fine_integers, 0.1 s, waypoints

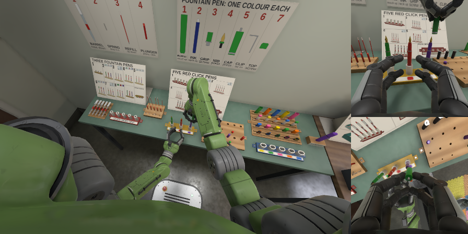R 506 7 174, 0 -1 -100, -38 -93 1, 10, tips 18 -14 146, 18 12 146, -18 6 144, -18 -7 144. L 457 80 64, 99 -15 -2, -15 -99 0, 25, tips 18 20 147, 18 -21 146, -18 -20 146, -18 21 147. Base. Camera 99 15 838, 51 11 -86, 22 -98 0
50569,652,17441,30723,-6018,12,983,1847,-1354,14623,1842,1229,14596,-1842,577,14367,-1842,-652,14350,45684,8034,6363,21638,-1605,21272,2500,1816,2035,14693,1842,-2065,14640,-1842,-2045,14648,-1842,2051,14661,0,0,0

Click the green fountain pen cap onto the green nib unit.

50662,8933,18659,30857,-5896,-15,0,1846,-503,14212,1842,30,14075,-1842,49,14085,-1842,-90,14058,45677,8016,6368,21718,-1663,21129,2452,1817,2034,14698,1842,-2076,14635,-1842,-2033,14653,-1842,2040,14666,-1,7,-1
